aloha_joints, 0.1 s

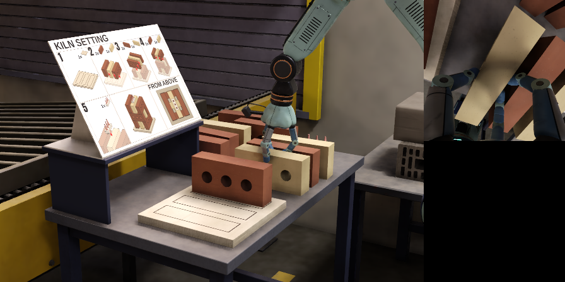R joints -11 24 112 -6 27 103, 449 86 93, 12 1 -99, 4 -100 0, 45, tips 0 -38 146, 20 21 142, -13 21 142. Torso joints 198. Base. Camera -407 1524 633, 57 -77 -29, -80 -60 0
[-0.186, 0.421, 1.959, -0.106, 0.465, 1.800, 0.32, 0.000, -0.038, 0.146, 0.020, 0.021, 0.142, -0.013, 0.021, 0.142, 0.198, 0.000, 0.000, 0.000]

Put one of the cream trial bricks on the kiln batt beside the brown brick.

[-0.188, 0.399, 1.958, -0.109, 0.487, 1.804, 0.21, 0.000, 0.000, 0.129, 0.009, -0.005, 0.133, 0.001, -0.011, 0.128, 0.198, 0.000, 0.000, 0.000]
